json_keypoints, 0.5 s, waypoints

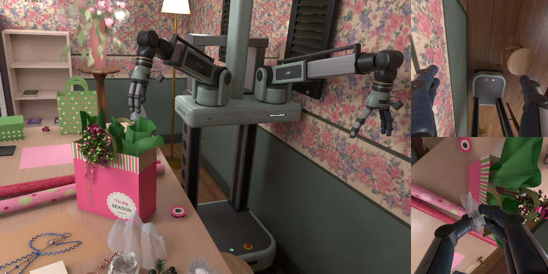R 346 -568 1112, 28 -22 -93, 77 -53 36, 0, tips 0 -5 147, 12 6 148, -12 6 147. L 682 169 1095, 0 0 -100, 0 -100 0, 126, tips 0 75 145, 12 -74 147, -12 -74 147. Camera 1456 -743 1441, -87 35 -36, 35 94 6
{"right": {"points": [311.6, -541.6, 1224.6, 337.8, -562.3, 1108.9, 353.2, -572.9, 1116.0], "thumb": [0.0, -4.7, 146.7], "index": [11.5, 6.0, 147.6], "middle": [-11.5, 5.9, 147.5]}, "left": {"points": [682.2, 169.4, 1214.6, 682.2, 96.4, 1094.6, 682.2, 242.5, 1094.7], "thumb": [0.0, 75.2, 145.4], "index": [11.5, -74.1, 146.5], "middle": [-11.5, -74.1, 146.5]}}

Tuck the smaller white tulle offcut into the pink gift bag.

{"right": {"points": [252.4, -621.0, 1182.4, 301.9, -661.8, 1080.5, 311.5, -674.7, 1092.3], "thumb": [0.0, 9.6, 139.5], "index": [11.5, -5.6, 142.2], "middle": [-11.5, -5.3, 142.3]}, "left": {"points": [682.1, 169.2, 1214.7, 682.1, 96.2, 1094.7, 682.1, 242.3, 1094.8]}}
